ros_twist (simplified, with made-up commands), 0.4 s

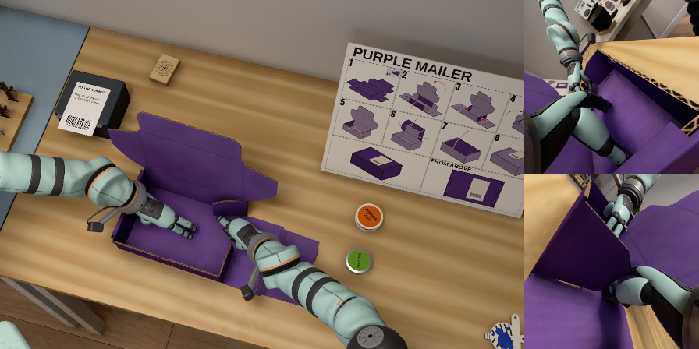R 531 -106 1, 22 14 -97, 50 83 23, 0, tips 28 66 79, 24 93 102, 5 34 54. L 497 39 13, 8 -2 -100, -3 100 -2, 81, tips 13 9 103, 18 -89 104, 3 -90 105. Base. Camera 132 -304 1346, 37 14 -92, 32 -95 -1

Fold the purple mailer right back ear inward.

right_twist: {linear: {x: -0.019, y: -0.023, z: 0.002}, angular: {x: -0.02, y: 0.03, z: 0.10}}
right_gripper: {position: 0.000}
right_thumb: {thumb_x: 0.000, thumb_y: 0.000, thumb_z: 0.000}
right_index: {index_x: 0.001, index_y: -0.002, index_z: -0.001}
right_middle: {middle_x: 0.000, middle_y: 0.000, middle_z: 0.000}
left_twist: {linear: {x: 0.000, y: 0.000, z: 0.000}, angular: {x: 0.00, y: 0.00, z: 0.00}}
left_gripper: {position: 0.071}
left_thumb: {thumb_x: 0.000, thumb_y: 0.000, thumb_z: 0.000}
left_index: {index_x: 0.000, index_y: 0.000, index_z: 0.000}
left_middle: {middle_x: 0.000, middle_y: 0.000, middle_z: 0.000}
cmd_vel: {linear: {x: 0.000, y: 0.000}, angular: {z: 0.000}}
